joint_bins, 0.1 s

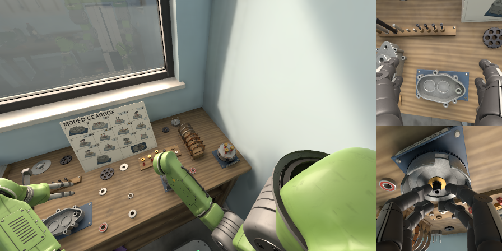R joints -23 -22 45 90 126 118 90, 473 -99 61, 35 -12 -93, 34 94 0, 21, tips 18 -19 147, 18 18 146, -18 17 147, -18 -17 147. L joints 26 -27 80 64 145 113 -152, 512 393 165, 40 14 -91, 3 -99 -15, 126, tips 18 74 147, 18 -74 147, -18 -74 147, -18 74 147. Torso joints 782. Base. Camera 106 -32 770, 64 -28 -72, -41 -91 0

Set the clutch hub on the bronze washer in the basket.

128 127 135 128 122 138 120 43 128 128 128 128 128 128 128 128 128 128 128 128 128 128 128 128 128 128 128 255 128 128 128 128 128 128 128 128 128 128 128 128 128 128 128 128
